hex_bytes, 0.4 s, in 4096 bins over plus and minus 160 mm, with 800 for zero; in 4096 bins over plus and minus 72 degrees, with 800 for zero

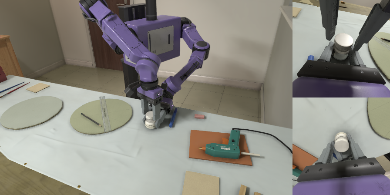R -6 472 695, 0 100 0, -68 0 73, 53. L -6 515 696, -48 38 -79, -86 0 52, 48. Camera 537, -3 49 87, 100 5 0

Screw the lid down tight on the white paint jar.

7FF8087FF8008007FBDCB800800800800800800985
